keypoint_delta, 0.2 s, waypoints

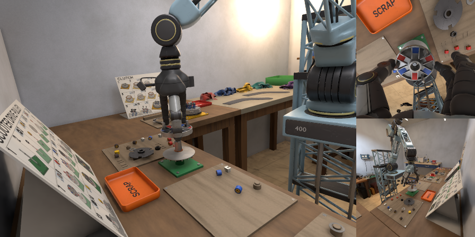R -23 195 630, 0 100 0, -7 0 100, 92, tips 0 -60 176, 30 95 176, 0 55 178, -30 95 176. Base. Camera 321, -2 26 97, 100 9 0

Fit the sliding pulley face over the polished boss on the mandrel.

R500530500499500514501500486t500517499i500501499m500475497r500500500 B500500500
